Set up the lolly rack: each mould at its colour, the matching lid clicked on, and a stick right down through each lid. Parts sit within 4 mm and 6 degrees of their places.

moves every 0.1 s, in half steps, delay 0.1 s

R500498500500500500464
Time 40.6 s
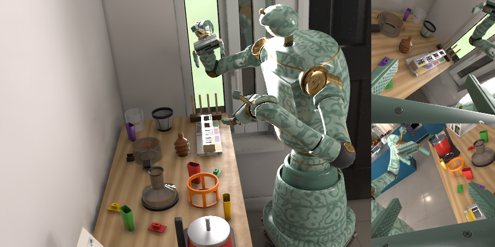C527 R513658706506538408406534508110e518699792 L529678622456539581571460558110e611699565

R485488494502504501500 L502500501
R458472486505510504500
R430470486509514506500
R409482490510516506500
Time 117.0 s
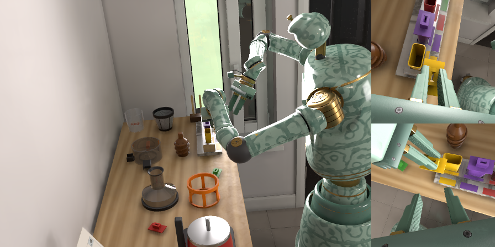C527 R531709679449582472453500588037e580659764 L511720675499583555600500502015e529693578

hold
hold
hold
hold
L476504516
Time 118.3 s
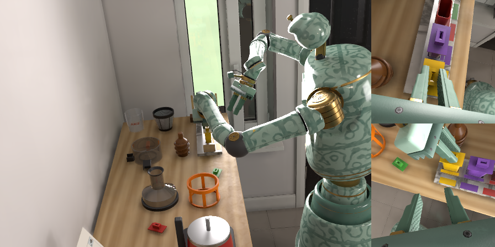C527 R531709679449582472453500588037e580659764 L502726682499583556600500501015e529694586

L502514501
L502518501
L501522503
hold
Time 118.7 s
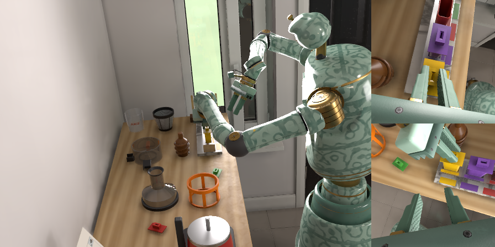C527 R531709679449581472453500588037e580659764 L502726683499583555600501501015e529694587

L500516500
hold
hold
L500508500
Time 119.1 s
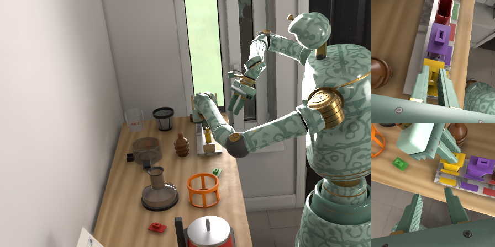C527 R531709679449581472453500588037e580659764 L502726683500583556600500501015e529695587

L501502498498500499512
L501500498
hold
hold
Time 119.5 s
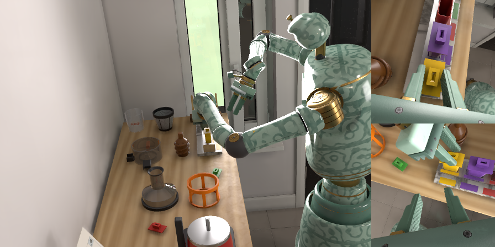C527 R531709679449582472453500588037e580659764 L502727683500583556600499501027e529695586

R500502496500502500517 L501494498
R491514475500514500500 L496472488500498500500
R480528453500526500500 L487450473502498501500
R475536439502532501500 L464454456506498500500e498486467
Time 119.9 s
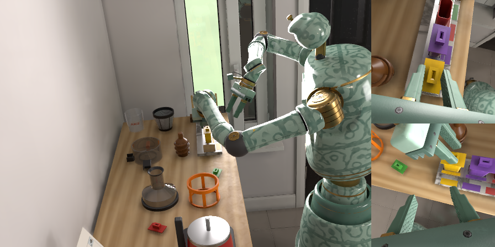C527 R529711676448582476459501591054e577660761 L501722681500583556600499502027e529693586

R476538435502534501500 L444470441508496501500e503498460
R476538435500536500500 L433480435508494501500
R476536435500536500500 L433482435510494502500
R476536435500534500500e456496388 L433478435511496500500
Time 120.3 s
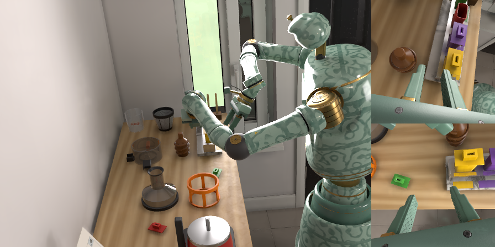C527 R524720662444582491484500599054e562662741 L489716668497579561600500505027e529691577

R476536435500534500500e466482384 L435480436509496499500
R476534435500536500500e477482384 L444488446
R476532435499536502500e486492383 L456496459501498503500
R478534436499534502500e494514390 L474498479
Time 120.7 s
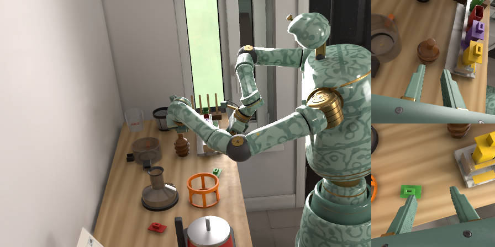C527 R517729645444583509515500599054e553660709 L475712655496575565600500507027e529688571

R478536436500532500500e500534395
R477540444500522500500e506540414 L502498501500500500500
R480540453500510500500
R488524476
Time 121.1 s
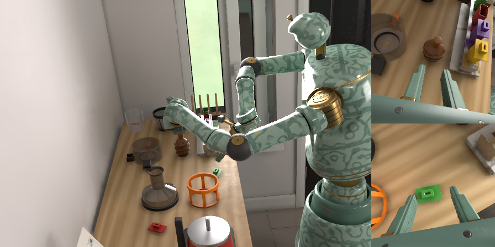C527 R513737634447583518532499595054e554666693 L474712654495575566600500507027e529688571

R497508492
hold
hold
R490522503497500501486 L500500500
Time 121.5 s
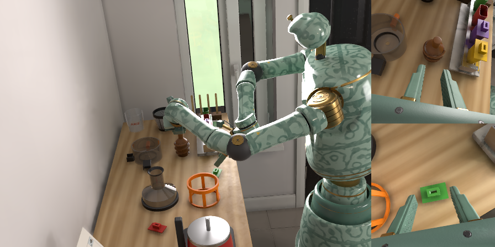C527 R512739632447583518532499595054e555669688 L474712654495575565600500507027e529688571

R481544503
R481546503
R488536504500498500500
R493526502
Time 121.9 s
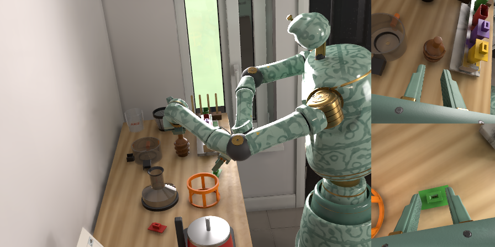C527 R508748632447583518532500595040e555676688 L473713654495575565600500507027e529688571

R495520502
hold
R500502500
hold
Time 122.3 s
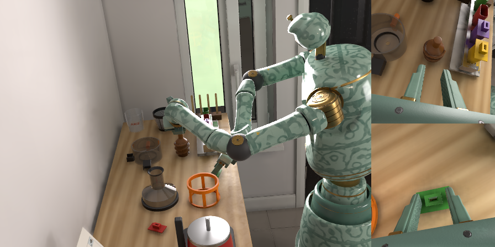C527 R507751632447583517532501595040e555678687 L474713654495575565600500507027e529688571

R502498501500500500478
hold
R500498500
hold
hold
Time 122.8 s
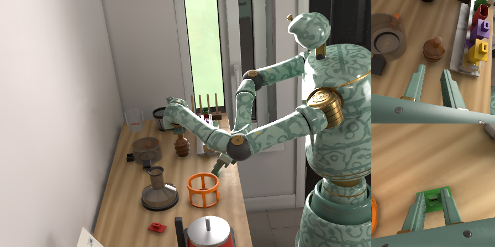C527 R507751633447583517532500595025e555678688 L474713654495575565600500507027e529688571

R503500499500500500492
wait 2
R500498500
R501480503 L497496480500494500500
R500446504500498500500 L491490447498482499500
R500422515500494500500 L484486416498474499500
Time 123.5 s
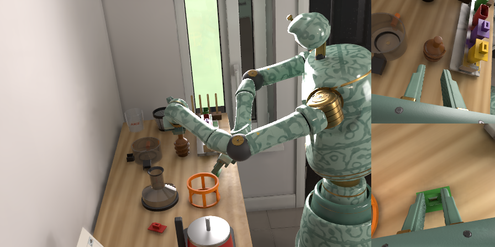C527 R507750633447583517532501595025e555677688 L473712652494576565600500509027e529688570

R500412532500492500500 L482488398496470500500
R501414552501492498500 L480494393496466499500
R500418565501492498500 L480498393496466499500
R501428574500492500500 L480500391496468499500
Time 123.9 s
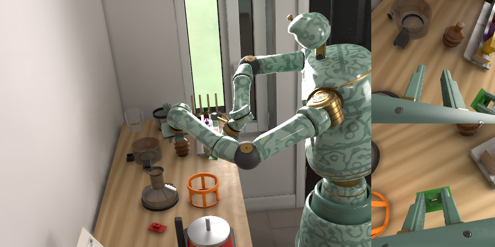C527 R507732639446583514526501596025e553663699 L469710631480577561595500532027e534687555

R502438582500492500500 L481502389496468499500
R502448589503492499500 L480504391496466499500
R500454592503492499500 L480506391497466497500
R501462597501492498500 L483508390497466497500
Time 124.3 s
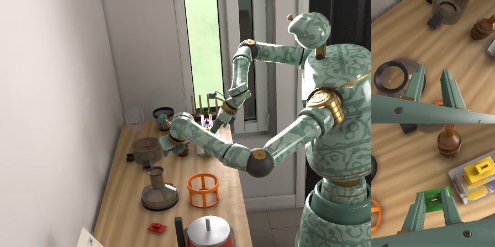C527 R507718657445583510520501598025e556653719 L465711607466579552584500555027e542686541

R502470600501492498500 L483510390496466499500
R503478602500492500500 L483514390495468496500
R503484602500490500500 L483516390495468496500
R503490602501490498500 L484522393497466497500
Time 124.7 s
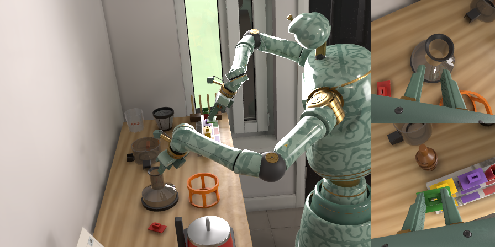C527 R507711678444583507513501599025e564649741 L461713583457581540567499574027e549684533

R503496602501492498500 L484526393497466497500
R504504600500492500500 L483532405496472499500
R504510600500492500500 L482542424498482499500
R504518600500492500500 L486536454
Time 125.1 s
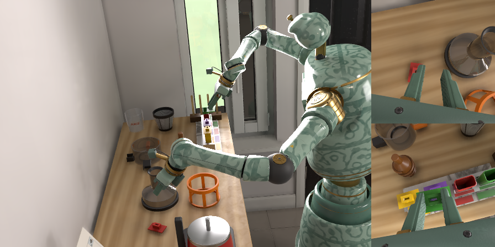C527 R508710701444583503505500600025e578652759 L457719560451583527548500588027e553684529

R502528600500492500500e563524553 L495518481
R498536587500492500500
R493542566 L502498501500498500500
R494538543
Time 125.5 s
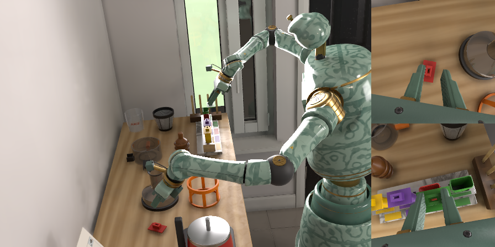C527 R507715722444583499499501600025e591658771 L455724554450583526545500589027e553685529

R497518518
R501502503
hold
hold
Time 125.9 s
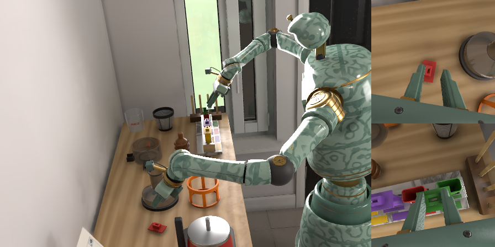C527 R507721728444583499499500600025e593661773 L455724554450583525544499590027e553685529

hold
R483504521
R469510541
R475516537
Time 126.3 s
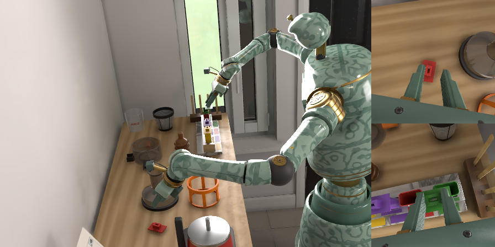C527 R504721731444583499499500600025e593661773 L455724554450583525544499590027e553685529

R486516520
R494514509
R499512502
R502512501
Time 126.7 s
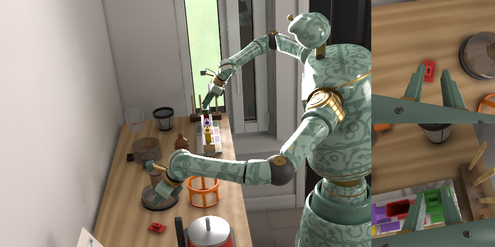C527 R501725735444583499499500600025e592664773 L455724554450583525544499590027e553685529

R502508501
R502508501501498498500
R500512500
R500516500
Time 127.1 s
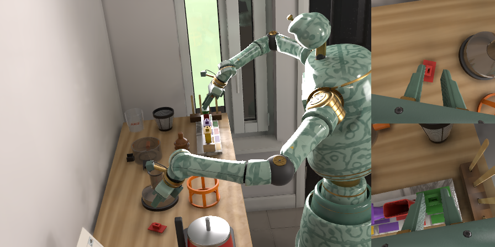C527 R501726735443582498498501600025e592664773 L455724554450583525544499590027e553685529

R499516502
R500512500
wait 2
R502506501
R502500501500502500512
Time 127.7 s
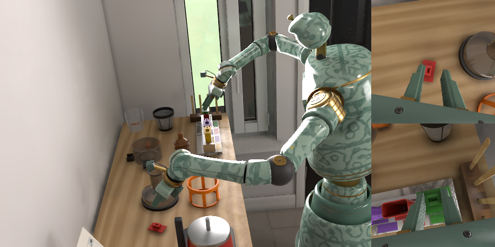C527 R501727735444583499498500600025e592665772 L455724554450583525544499590027e553685529

hold
R503498499500500500500
hold
R503492499 L503502499500500500517
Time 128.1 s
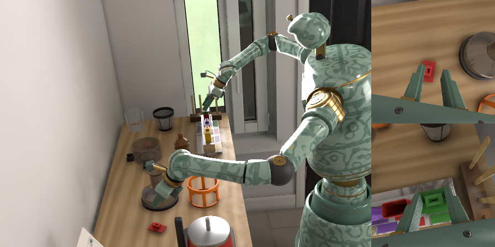C527 R501727735444583499499500600037e592665772 L455724554450583525544499590027e553685529

R506462500499500502500 L507528498
R514426501500500504500e522464509 L510556495
R517404500499500508500 L503566499
R515396500501500509500 L495560502
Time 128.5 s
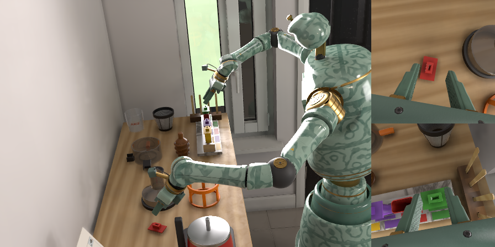C527 R503716735442581499499500600037e595661774 L456733553450583525544499590044e555687528

R513404501500500506500 L494538504
R511420500500500504500
R507454498
R503484499499500502500
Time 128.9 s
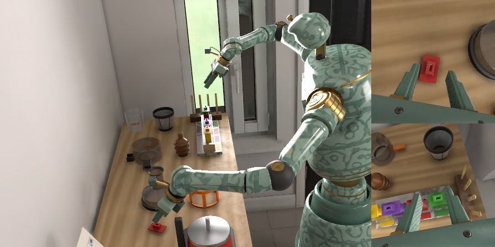C527 R506696735438578499498500600037e600653775 L455739554450583525544499590044e554691530

hold
hold
L492518503499500502486
L483536506499498502500
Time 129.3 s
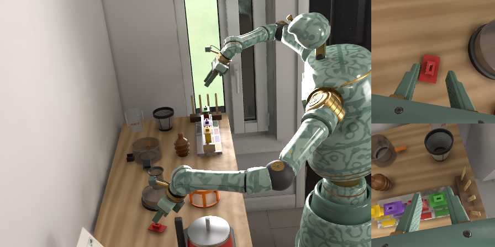C527 R506696735437578499498500600037e601654775 L454740554450583525544500590043e554691530

L481540505
L486532503
L492524503
L497518503
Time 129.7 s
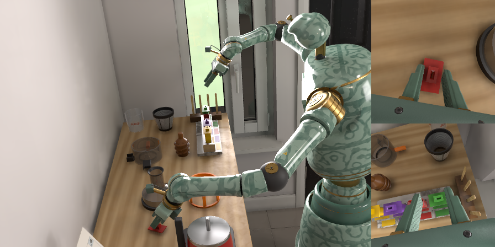C527 R505696735437578499498500600037e601654775 L451748555449583525544500590030e551695535

hold
L500502500
L500498500498500499479
L502498501
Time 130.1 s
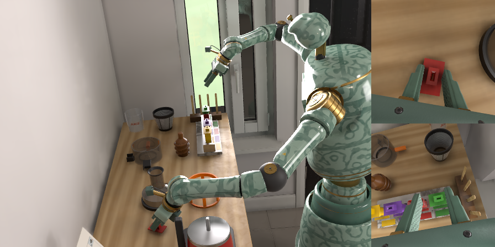C527 R505696735437578499498500600037e601654775 L450750555449583524543500590025e550696536

hold
hold
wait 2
L505462504500502500500
L513426511502506501500
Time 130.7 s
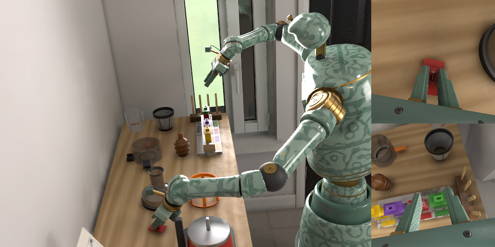C527 R505696735437578499498500600037e601654775 L450750555450583524543500590015e550696537

L532414523500508500500
L549420539500510500500
L561428552503512499500
L571440560503512499500
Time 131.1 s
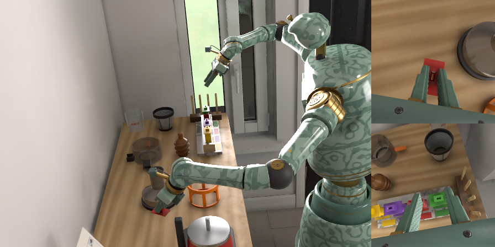C527 R505696735437578499498500600037e601654775 L457733560450583526548501588015e554689529

L577450562501512498500
L580456564501512498500
L583460567503512499500
L581466566503512499500
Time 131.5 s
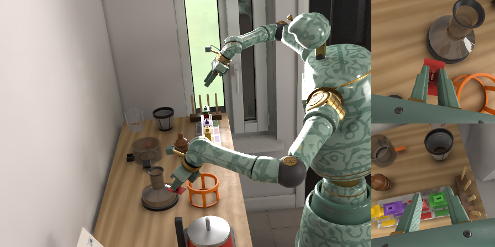C527 R505697735437578499498500600037e601654775 L473722574453583530555501583015e561683522

L571480560501510498500
L555494552
L531502531
hold
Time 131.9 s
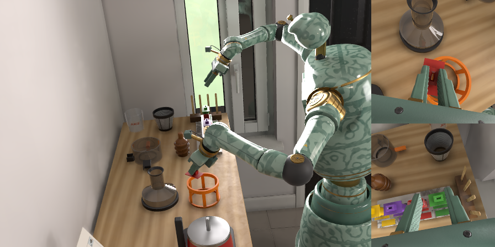C527 R506696735437578499498500600037e601654775 L488717587455583533560501580015e565680520

hold
L500498500
B500500499
B502501492
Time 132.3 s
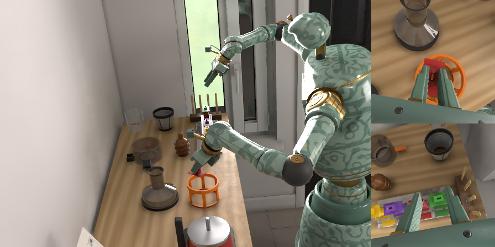C527 R505696735437578499498500600037e601654775 L489717588456583533560500580015e565680520

B506503480
B510505465
B513507453
B515508442
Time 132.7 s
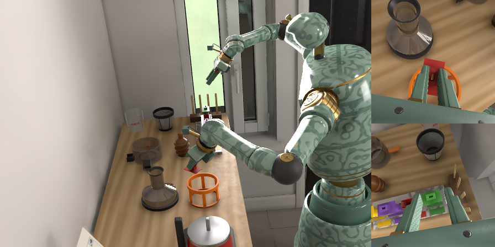C527 R510696744438578504506500600037e610654778 L482717599458583537566500575015e549680527

B518509435
B519509430
B520509429
B519509430
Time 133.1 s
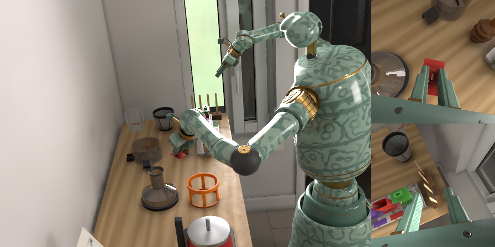C527 R525697767440578516526500596037e630654780 L468718631467583544580500560015e518680547

L503498499502500501500 B518509434
B516508442
B513506453
B509505465
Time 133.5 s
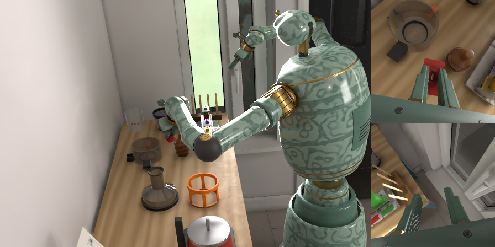C527 R541696784443578526543500591037e645654779 L462717659475583550589500545015e500680565

B505503479
L501498498
hold
hold
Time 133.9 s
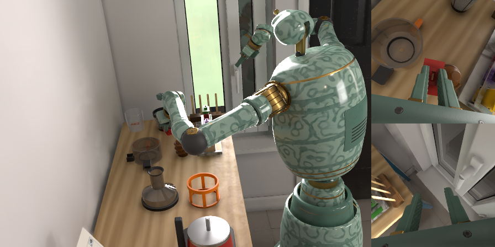C527 R549697790445578530549500587037e652654777 L461717671478583552592500539015e492680574

hold
L519478516500506500500
L539460532500512500500
L557460546500514500500
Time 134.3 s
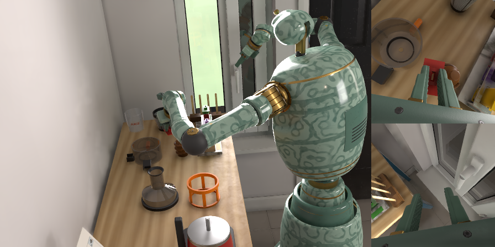C527 R549696790445578530549500587037e651654777 L464714674480583552593500536015e491681577

L569470555500516500500
L577480560500518500500
L578488563500518500500
L577494562500516500500
